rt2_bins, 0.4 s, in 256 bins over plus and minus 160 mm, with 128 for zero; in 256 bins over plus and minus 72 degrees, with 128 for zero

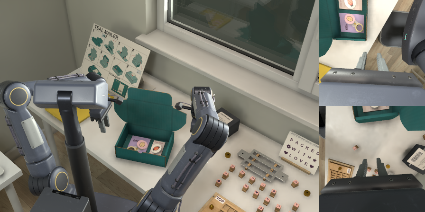R 464 -259 183, 0 0 -100, 100 1 0, 26. L 383 116 213, -3 -10 -99, -100 0 3, 28. Base. Camera -649 -419 1343, 72 21 -66, 28 -96 0

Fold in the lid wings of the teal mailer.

0 128 129 128 128 128 128 194 128 129 128 128 128 128 189 126 120 131
